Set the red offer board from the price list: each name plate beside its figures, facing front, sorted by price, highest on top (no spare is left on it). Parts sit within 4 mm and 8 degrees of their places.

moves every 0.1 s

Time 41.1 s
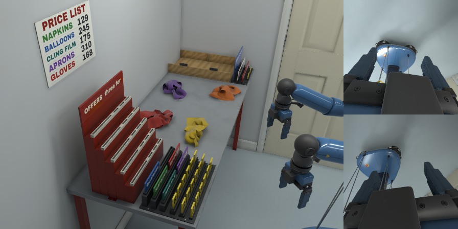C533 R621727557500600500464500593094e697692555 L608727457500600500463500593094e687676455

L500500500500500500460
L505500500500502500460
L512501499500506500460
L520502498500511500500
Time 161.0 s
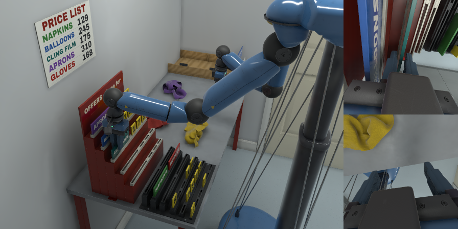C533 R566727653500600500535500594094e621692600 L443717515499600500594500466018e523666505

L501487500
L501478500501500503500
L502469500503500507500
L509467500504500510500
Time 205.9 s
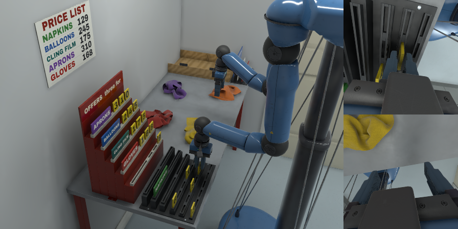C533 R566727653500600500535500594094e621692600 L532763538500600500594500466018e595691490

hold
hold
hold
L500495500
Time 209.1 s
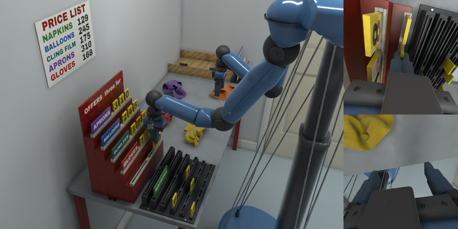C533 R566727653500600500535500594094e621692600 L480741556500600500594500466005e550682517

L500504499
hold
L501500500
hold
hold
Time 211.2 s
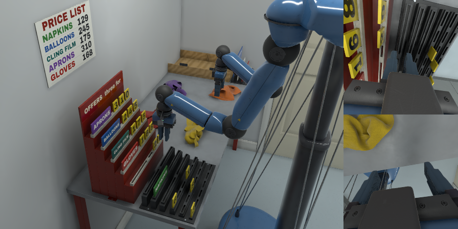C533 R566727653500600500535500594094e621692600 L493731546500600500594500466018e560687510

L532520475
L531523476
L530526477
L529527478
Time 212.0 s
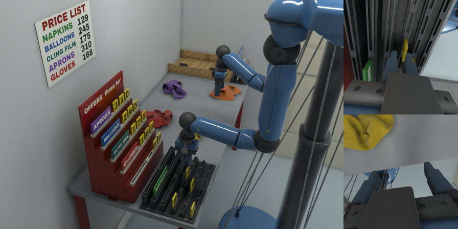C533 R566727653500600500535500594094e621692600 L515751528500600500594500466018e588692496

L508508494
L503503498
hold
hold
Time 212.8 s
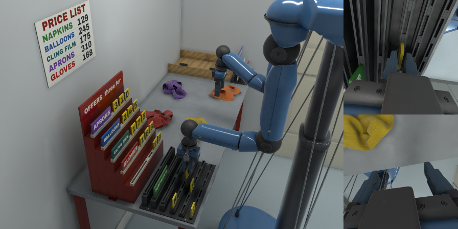C533 R566727653500600500535500594094e621692600 L518760527500600500594500466018e590692495

hold
hold
L500500500500500500482
hold
hold
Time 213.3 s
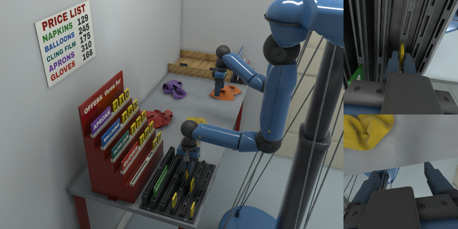C533 R566727653500600500535500594094e621692600 L518760527500600500594500466006e590692495

hold
hold
hold
L500498500
L501492500
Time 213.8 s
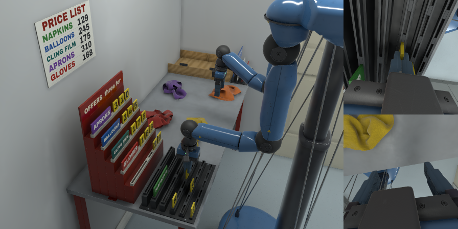C533 R566727653500600500535500594094e621692600 L517760527500600500594500466005e590692495

L500484500
L495471502
L488460505
L478458509
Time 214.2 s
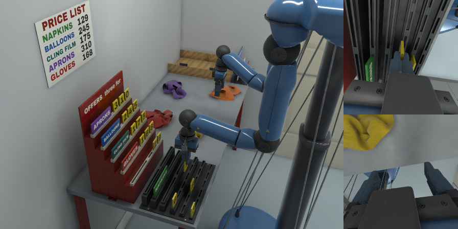C533 R566727653500600500535500594094e621692600 L514746528500600500594500466005e588692496

L468462512
L460467515
L455474517
L452482518
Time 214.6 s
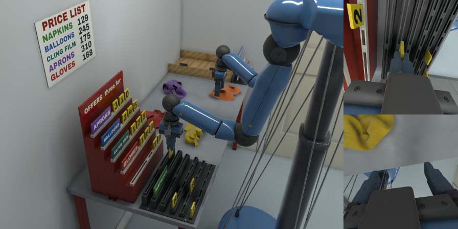C533 R566727653500600500535500594094e621692600 L498733534500600500594500466005e570690503

L452491518
L455502517
L460511515
L473515510
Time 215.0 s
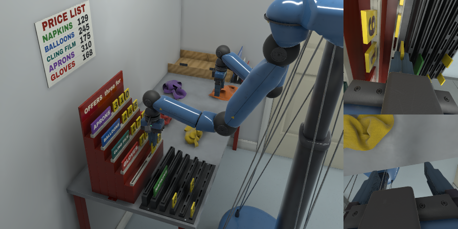C533 R566727653500600500535500594094e621692600 L477734542501600499594499466005e551684511

L487514505
L496508501
hold
L501500499
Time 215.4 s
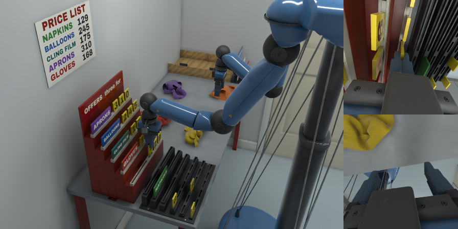C533 R566727653500600500535500594094e621692600 L475737543500600500594500466005e548683512

hold
hold
L499502500
L499503499
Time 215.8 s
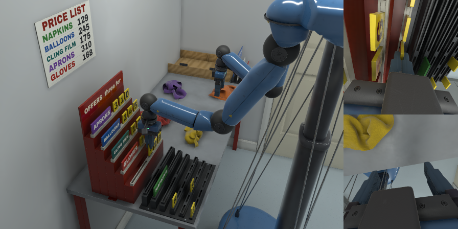C533 R566727653500600500535500594094e621692600 L475738543500600500594500466005e549683512

L500504498
L501505499
L501505500
L500505500
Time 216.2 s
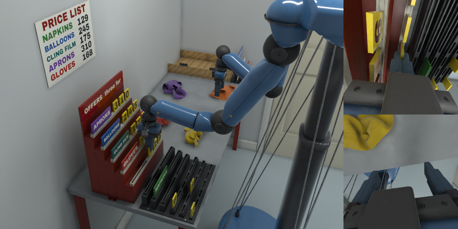C533 R566727653500600500535500594094e621692600 L475740542500600500594500466005e549683512

L500506500
L500506500
L501505500
hold
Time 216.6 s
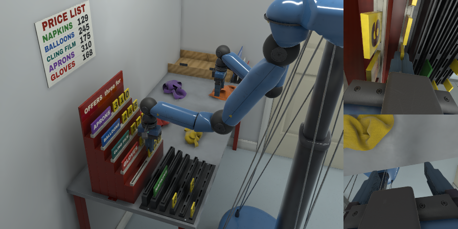C533 R566727653500600500535500594094e621692600 L475743542500600500594500466005e549683512

hold
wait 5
L501500499500500500513
hold
hold
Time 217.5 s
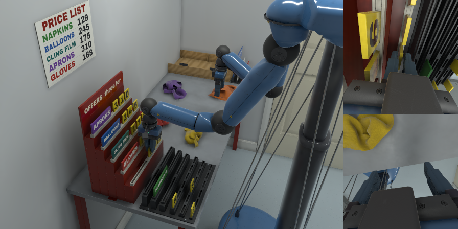C533 R566727653500600500535500594094e621692600 L475743542500600500594500466018e549683512

hold
L500497500
L500492500
L500483500
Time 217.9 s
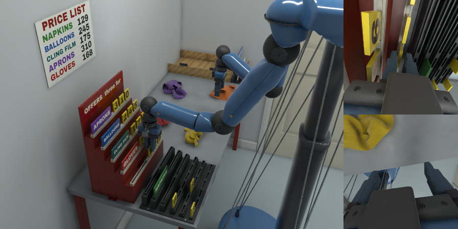C533 R566727653500600500535500594094e621692600 L475740542500600500594500466018e549683512

L501472499
L502465494
L504469485
L506480475
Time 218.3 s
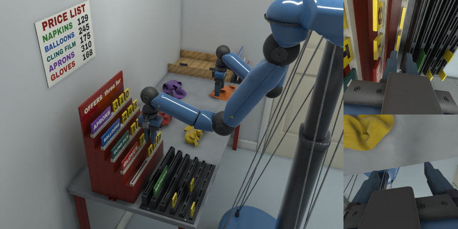C533 R566727653500600500535500594094e621692600 L476727538499600500594501466018e550683511

L508495466
L510508459
L511518458
L510524459
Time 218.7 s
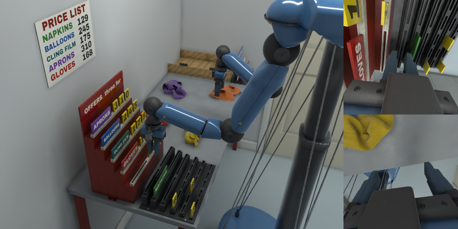C533 R566727653500600500535500594094e621692600 L480730522500600500594500466018e556687504

L509528461
L509529463
L509528467
L507524473
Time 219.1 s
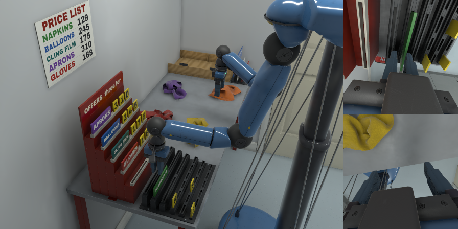C533 R566727653500600500535500594094e621692600 L484743506500600500594500466018e564689499

L505516481
L502508489
L501503496
hold
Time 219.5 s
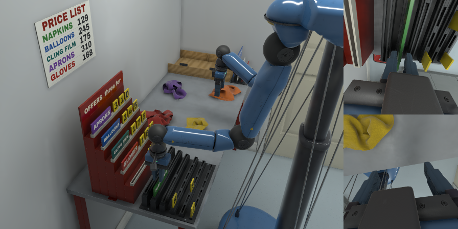C533 R566727653500600500535500594094e621692600 L485748500500600500594500466018e565690498

hold
hold
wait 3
L499500500
hold
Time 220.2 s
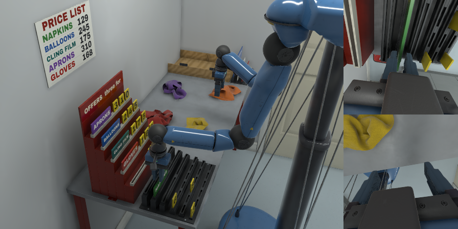C533 R566727653500600500535500594094e621692600 L485748501500600500594500466018e565690498

hold
hold
L501511499500501500500
L501521499
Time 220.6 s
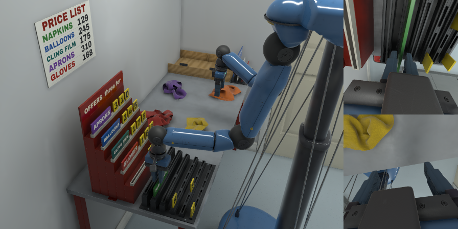C533 R566727653500600500535500594094e621692600 L485751500500600500594500465018e565690498

L501516500
L500507500
hold
L500500500
L500499500500500500482
hold
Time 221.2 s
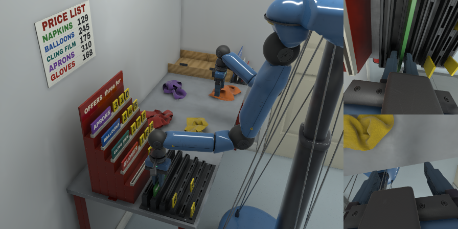C533 R566727653500600500535500594094e621692600 L485754500500600500594500465018e565690498

hold
hold
L500500500
hold
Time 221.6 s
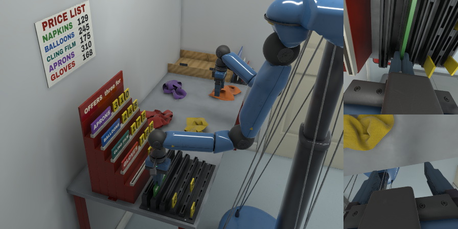C533 R566727653500600500535500594094e621692600 L485754500500600500594500465005e565690498

L500499500
L500493500
L499484500
L496471502
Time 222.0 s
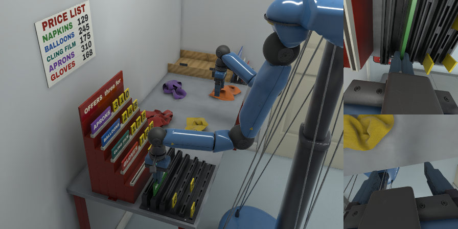C533 R566727653500600500535500594094e621692600 L485751500500600500594500465005e565690498

L490460504
L477461508
L464469512
L458484514
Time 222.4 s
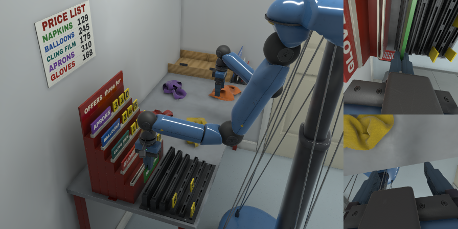C533 R566726653500600500535500594094e621692600 L476735504500600500594500465005e555686499

L459498514
L471507510
L485509505
L496506502
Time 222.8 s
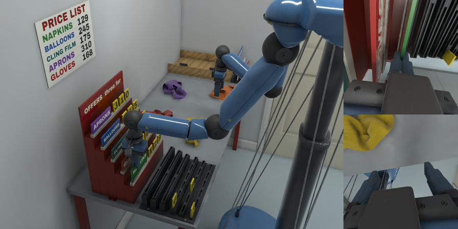C533 R565727653500600500535500594094e621692600 L462737508500600499594500465005e542681501

hold
hold
hold
hold
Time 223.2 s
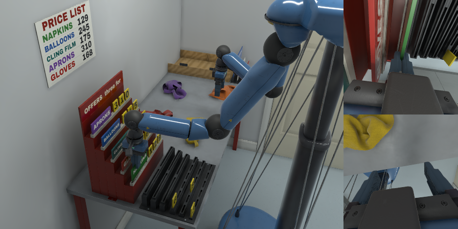C533 R566727653500600500535500594094e621692600 L462737508500600500594500465005e542681501

L500503499
L500505499500499500500
L500505500
L500504500
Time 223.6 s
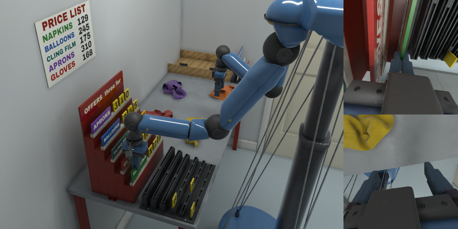C533 R566727653500600500535500594094e621692600 L462739508500600500594500466005e542681501

L500504500
L500505500
L500506500
L500505500
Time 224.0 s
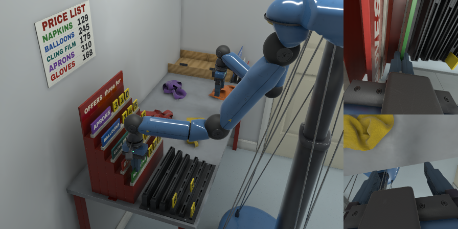C533 R566727653500600500535500594094e621692600 L462742508500600500594500466005e542681501

L500504500
hold
hold
L501500500500500500513
hold
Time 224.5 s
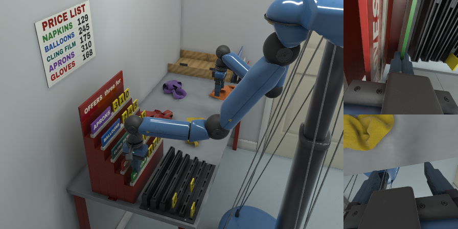C533 R566727653500600500535500594094e621692600 L462743508500600500594500466005e542681501

hold
hold
L500499500
L500494500
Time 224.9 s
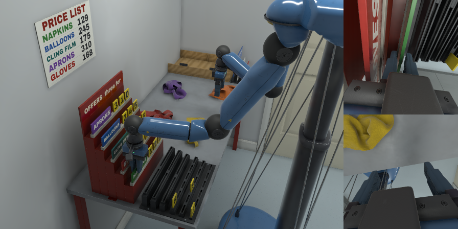C533 R566727653500600500535500594094e621692600 L462743508500600500594500466018e542681501

L500486500
L502473499
L504461498
L513457494501500502500
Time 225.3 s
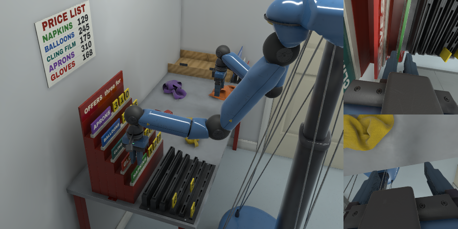C533 R566727653500600500535500594094e621692600 L463731508500600500594500466018e542681501

L523460489502500504500
L535472483502500505500
L543485479502500506500
L547498478502500505500
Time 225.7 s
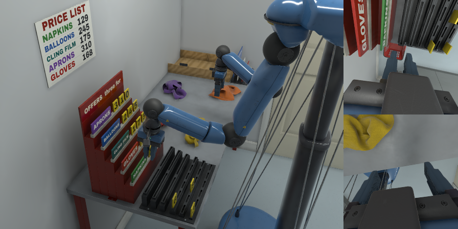C533 R566727653500600500535500594094e621692600 L479718500490599503594510466018e557687498

L548506477501500502527
L548513477500500499500
L547517477499500497540
L545518479498500495540
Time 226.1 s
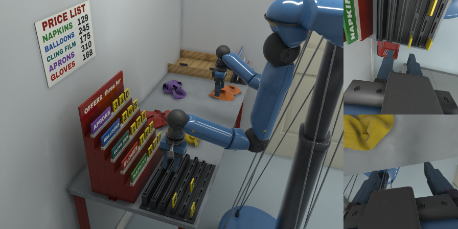C533 R566727653500600500535500594094e621692600 L500724490492600503594509466038e578692496

L542517480498500494540
L531513485498500495540
L519508491498500495535
L509504496
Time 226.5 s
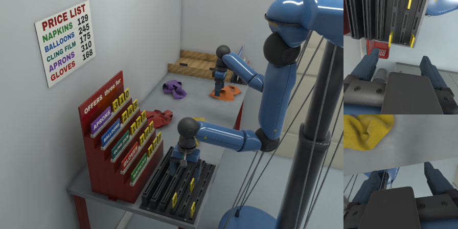C533 R566727653500600500535500594094e621692600 L512729485498600500594502466088e589692497

L503502498
hold
hold
hold
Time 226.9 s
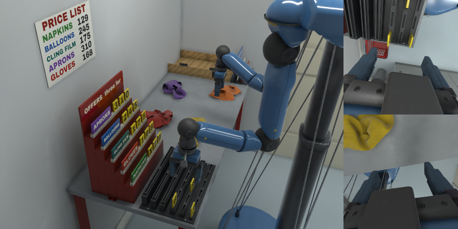C533 R566727653500600500535500594094e621692600 L513730484499600500594501466094e589692497

hold
hold
hold
hold
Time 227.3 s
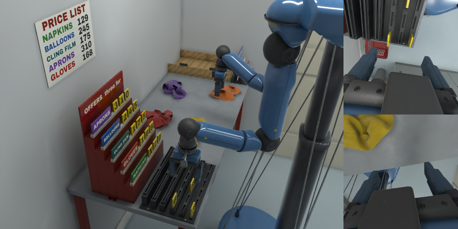C533 R566727653500600500535500594094e621692600 L513730484499600500594501466094e589692497

hold
hold
hold
hold
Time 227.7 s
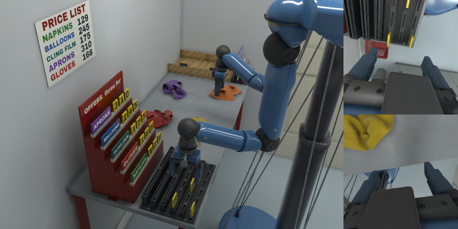C533 R566727653500600500535500594094e621692600 L513730484499600500594501466094e589692497

done
